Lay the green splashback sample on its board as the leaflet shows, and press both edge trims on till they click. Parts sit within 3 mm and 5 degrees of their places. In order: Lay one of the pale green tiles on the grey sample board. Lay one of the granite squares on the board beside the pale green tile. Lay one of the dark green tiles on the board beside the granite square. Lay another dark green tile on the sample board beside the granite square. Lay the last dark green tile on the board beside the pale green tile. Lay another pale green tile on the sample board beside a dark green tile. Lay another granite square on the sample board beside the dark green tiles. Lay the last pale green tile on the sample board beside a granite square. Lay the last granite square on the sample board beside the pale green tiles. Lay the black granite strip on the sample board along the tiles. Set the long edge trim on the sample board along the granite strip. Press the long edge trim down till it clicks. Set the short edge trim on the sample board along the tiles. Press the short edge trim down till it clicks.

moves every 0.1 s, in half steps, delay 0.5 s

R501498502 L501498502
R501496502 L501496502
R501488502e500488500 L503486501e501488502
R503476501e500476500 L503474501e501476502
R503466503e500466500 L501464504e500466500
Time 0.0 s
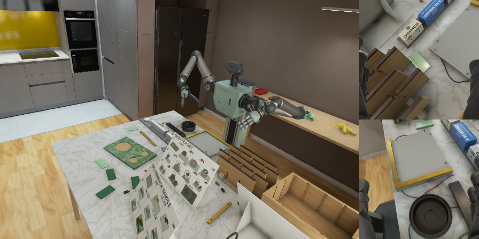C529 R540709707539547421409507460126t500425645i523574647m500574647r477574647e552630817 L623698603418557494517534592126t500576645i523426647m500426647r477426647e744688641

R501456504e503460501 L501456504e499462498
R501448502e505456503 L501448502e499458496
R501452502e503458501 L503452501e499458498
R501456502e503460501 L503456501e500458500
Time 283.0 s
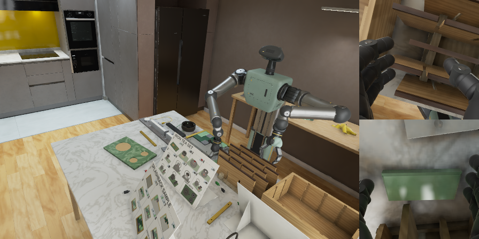C529 R587769588506600494583499556118t500431645i523567647m500567647r477567647e575673661 L652714527476590464424506565062t500541645i523461647m500461647r477461647e738636535

R501502504
R501498504
hold
hold
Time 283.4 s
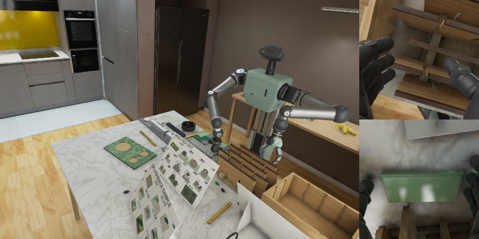C529 R587771588506600494583499556118t500431645i523567647m500567647r477567647e576673661 L652714527476590464424506565062t500541645i523461647m500461647r477461647e738636535

hold
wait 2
Rt500504500i500498500m500498500r500498500
Rt500507500i500495500m500494500r500494500
Rt500510500i500491500m500491500r500491500
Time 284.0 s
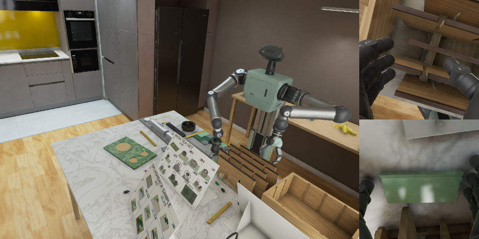C529 R587771588506600494583499556118t500431645i523567647m500567647r477567647e576674661 L652714527476590464424506565062t500541645i523461647m500461647r477461647e738636535

Rt500510500i500489500m500490500r500490500
Rt500509500i500489500m500501500r500496500
Rt500503500i500495500r500495500
Rt500494500i500494500r500501500
Rt500499501i500498500m500496500r500497500
Rt500507502i500495501m500492501r500495501
Rt500514502i500493501m500490501r500492501
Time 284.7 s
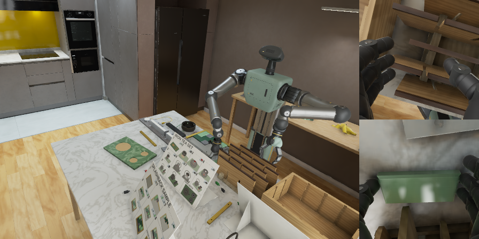C529 R587771588506600494583499556101t500440645i523559646m500558646r477557647e576673661 L652714527476590464424506565062t500541645i523461647m500461647r477461647e738636535

hold
Rt500514501i500492501m500491501r500491501
Rr500491500
Rm500490500r500490500
hold
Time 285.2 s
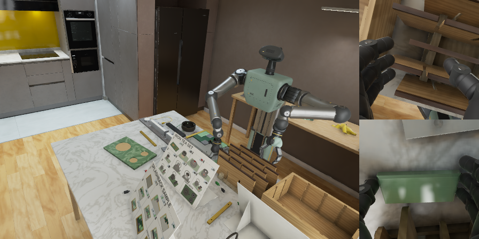C529 R587771588506600494583498556102t500439645i523555646m500558647r477556647e576673661 L652714527476590464424506565062t500541645i523461647m500461647r477461647e738636535

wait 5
R497500505498500501500
R496500512
R494500519
R491502522t500513500i500498500m500489501
R491502524
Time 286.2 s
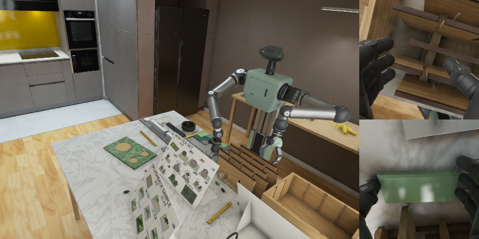C529 R587771588506600494583498556099t500441646i523552647m500557646r477555646e576673661 L652714527476590464424506565062t500541645i523461647m500461647r477461647e738636535

R491502524i500501500m500488501
R494500519
R496500514
Ri500497500m500489501
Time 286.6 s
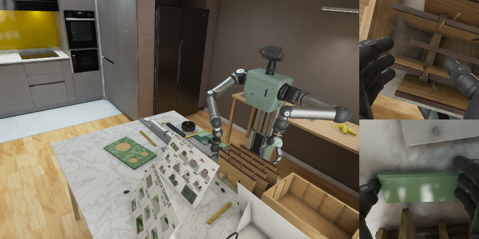C529 R586770590507600494583498555098t500442646i523548647m500558646r477555646e575673663 L652714527476590464424505564062t500541645i523461647m500461647r477461647e738636535

hold
hold
Rt500508501i500499500m500493501r500494501
Rt500502500i500501500m500498500r500499500
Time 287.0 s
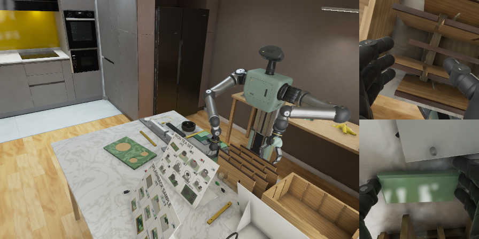C529 R585770593507600494583498555098t500442645i523548647m500558646r477555646e572674666 L652714527476590464424506565062t500541645i523461647m500461647r477461647e738636535

Rt500499500i500502500m500501500r500501500
hold
Rt500499500i500503500m500501500r500501500
Ri500503500m500501500r500501500
Rt500496500i500507500m500504500r500504500
Rt500493500i500515500m500507500r500508500
Rt500492500i500523499m500509500r500509500
Ri500521498r500507500
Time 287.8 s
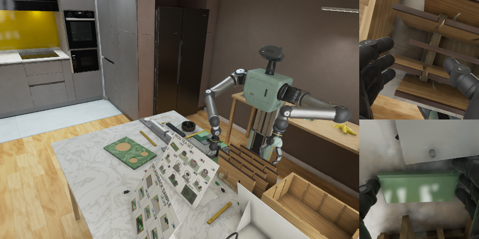C529 R585770594507600494583498555102t500440645i523547647m500559646r477556646e572674667 L652714527476590464424506565062t500541645i523461647m500461647r477461647e738636535

Rt500498500i500510498m500502500
R501498502i500499500m500499500
Ri500495501m500498500
hold
hold
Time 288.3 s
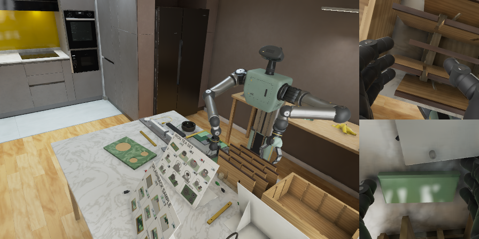C529 R584771594506600494583498556115t500433645i523562647m500566646r477564646e572674667 L652714527476590464424506565062t500541645i523461647m500461647r477461647e738636535

hold
hold
hold
hold
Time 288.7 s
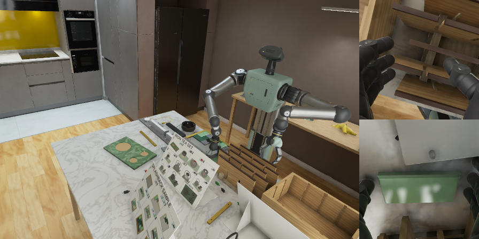C529 R585771594506600494583499556118t500432645i523569646m500568646r477567646e572674667 L652714527476590464424506565062t500541645i523461647m500461647r477461647e738636535

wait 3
R501500502
R504500499503502501500
R505500496505504503500
R506500494506504504500
R506502494504504505500
R506504494503504503500
R505504496505504503500
R507504496505504503500
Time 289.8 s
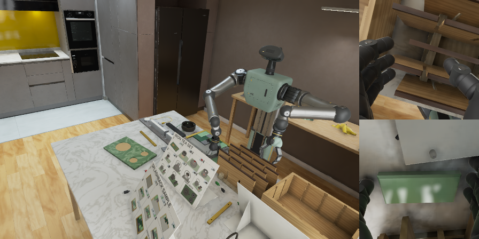C529 R585771593506600494583498555118t500431645i523567647m500567646r477567646e572674666 L652714527476590464424506565062t500541645i523461647m500461647r477461647e738636535

R507504496505504503500
hold
Rt500502501i500499500
Rr500499501
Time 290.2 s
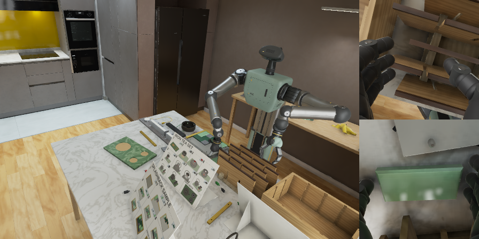C529 R586771592502600498585499552118t500431645i523567646m500567646r477567646e576674661 L652714527476590464424506565062t500541645i523461647m500461647r477461647e738636535

Rm500499501
Rt500503500i500497500m500496500r500496500
Rt500506500i500494500m500493500r500493500
Rt500510500i500491500m500490500r500489500
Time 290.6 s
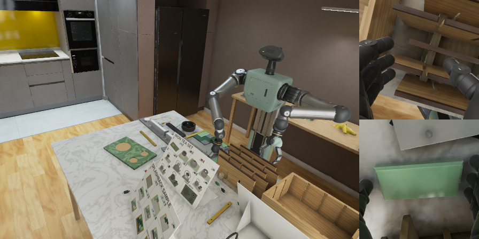C529 R587771590500600501587500550119t500430644i523567646m500567646r477568646e579673657 L652714527476590464424506565062t500541645i523461647m500461647r477461647e738636535

Rt500513501i500489501m500488501r500488501
Ri500488501m500493501r500487501
Rt500510501i500494501m500494501r500493501
Rt500504501i500499500m500494500r500494500
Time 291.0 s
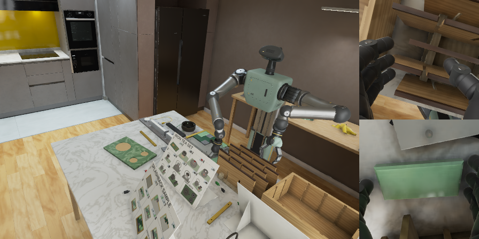C529 R587771590500600501587500550117t500431644i523565646m500566646r477567646e579673658 L652714527476590464424506565062t500541645i523461647m500461647r477461647e738636535

Rt500497500i500501500m500495500r500499500
Rt500504501i500497500m500498500r500496500
Rt500514502i500493501m500495501r500493501
Rt500523502i500489501m500491501r500489501
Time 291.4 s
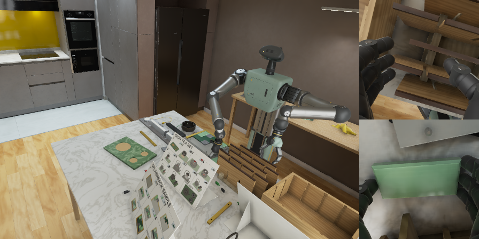C529 R587771590500600501587499550102t500438644i523557647m500557647r477557646e579673657 L652714527476590464424506564062t500541645i523461647m500461647r477461647e738636535

Rt500523502i500489501m500490501r500488501
Rt500524501i500486501m500487501r500486501
hold
hold
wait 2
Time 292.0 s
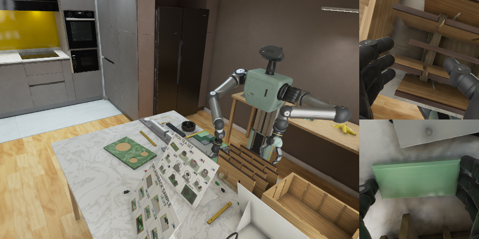C529 R587771590501600501587499550100t500438645i523556647m500556646r477556646e579673657 L652714527476590464424506565062t500541645i523461647m500461647r477461647e738636535

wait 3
R497482509e492484501
R496458512e480460505
R492434515498498501500e470440510
R487424525497496503500e463428517
R479430543492490509500e453430541
R472442560490484514500e448444564
R466456573487480517500
R462464574486478520500
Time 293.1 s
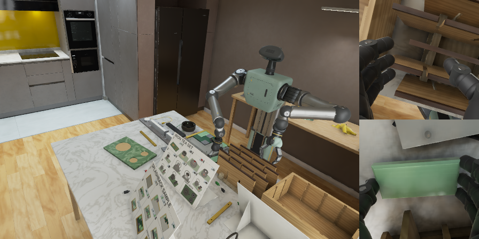C529 R586767591501600501587499550098t500440645i523555647m500555647r477555646e576669658 L652714527476590464424506565062t500541645i523461647m500461647r477461647e738636535

R460468577486476520500
R460468577486476522500
R460472581488476521500
R457472584492474520500
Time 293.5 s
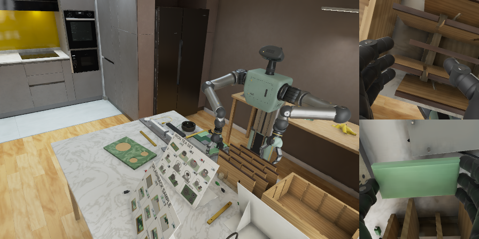C529 R582753599494600495582508556098t500439645i523555647m500555647r477555646e566655668 L652714527476590464424505565062t500541645i523461647m500461647r477461647e738636535

R454474587496474518500
R452478590500474519500
R450484591506474517500
R452488588511474515500
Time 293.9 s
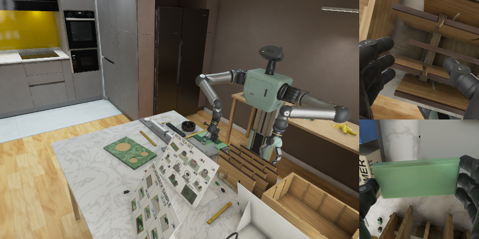C529 R573746615480596482569527567098t500439645i523555647m500555647r477555646e556649689 L652714527476590464424506565062t500541645i523461647m500461647r477461647e738636535

R451490586515476514500
R453492586517478513500
R457494580516480511500
R462494568516482509500
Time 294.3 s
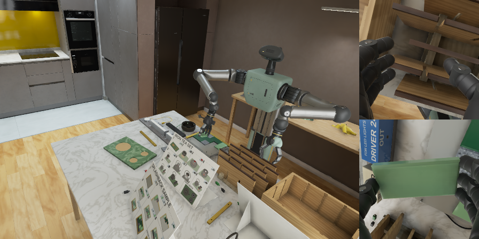C529 R562740634470592473549538578098t500439645i523555647m500555647r477555646e553646714 L652714527476590464424505565062t500541645i523461647m500461647r477461647e739636535

R471494552513486508500
R482496535508490506500
R491498518
hold
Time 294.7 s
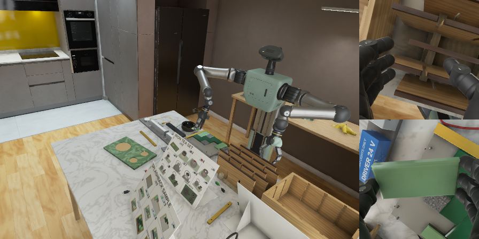C529 R551738653465591477529534589098t500439645i523555647m500555647r477555646e557644735 L652714527476590464424506565062t500541645i523461647m500461647r477461647e738636535

R503498501
R503498501501500502500
hold
hold
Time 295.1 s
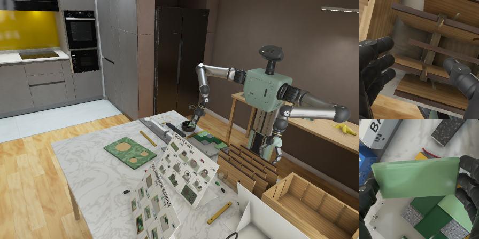C529 R545737664462591481518527595098t500439645i523555647m500555647r477555646e560644746 L652714527476590464424506565062t500541645i523461647m500461647r477461647e738636535

hold
B498495505
R503498501 B493486515
B489476525
